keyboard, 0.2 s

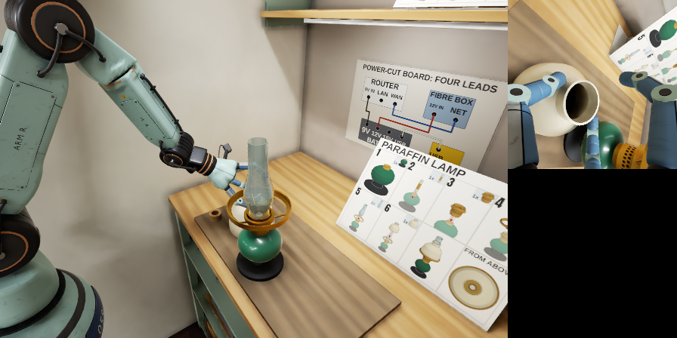R -10 466 684, 77 62 16, 48 -39 -78, 78, tips 0 -47 147, 41 24 147, -41 24 147. Camera 613, -1 50 87, 100 2 0

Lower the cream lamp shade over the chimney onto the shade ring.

> x14 thumb 0 7 0 middle 13 -8 0
